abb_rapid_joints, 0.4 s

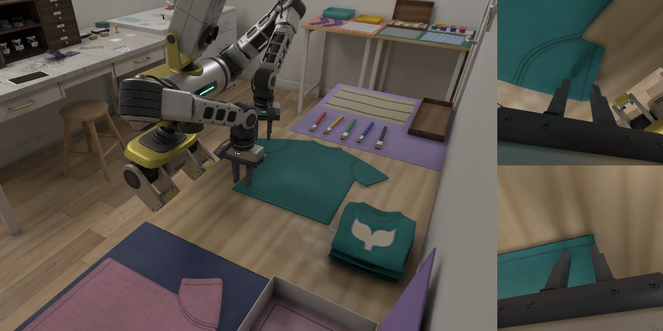R joints 129 38 -127 127 -71 65 -16, 336 -146 33, 0 0 -100, -100 0 0, 32. L joints 141 27 -131 140 -65 51 29, 259 115 33, 0 0 -100, -85 -53 0, 32. Torso joints 240. Base. Camera 780 -873 660, -42 72 -56, 86 51 1
T_ROB_R: MoveAbsJ [128.9,38.3,-127.1,127.1,-70.9,65.2,-15.6], vmax, fine, tool0;
T_ROB_R: g_MoveTo 31.9;
T_ROB_L: MoveAbsJ [141.2,26.7,-131.4,140.4,-65.0,50.6,29.4], vmax, fine, tool0;
T_ROB_L: g_MoveTo 32.2;
Set_torso [239.8];
Set_base [0.0,0.0,0.0];

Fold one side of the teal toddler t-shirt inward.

T_ROB_R: MoveAbsJ [127.9,38.1,-127.8,127.9,-72.8,63.9,-14.3], vmax, fine, tool0;
T_ROB_L: MoveAbsJ [139.9,25.2,-132.5,140.9,-67.5,48.6,31.6], vmax, fine, tool0;
Set_base [-0.1,0.0,0.0];
